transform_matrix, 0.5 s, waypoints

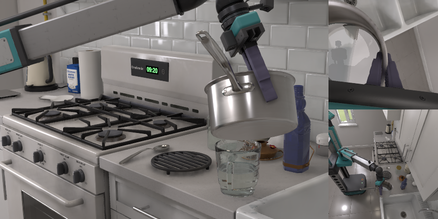R 592 -780 282, 2 -49 -87, -50 -76 42, 8. Camera -247 -1469 497, 61 76 -22, 77 -63 -2
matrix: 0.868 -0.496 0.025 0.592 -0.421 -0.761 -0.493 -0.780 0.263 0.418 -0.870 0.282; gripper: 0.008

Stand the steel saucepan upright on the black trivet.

matrix: 0.899 -0.356 0.254 0.642 -0.327 -0.933 -0.150 -0.642 0.290 0.052 -0.956 0.238; gripper: 0.000
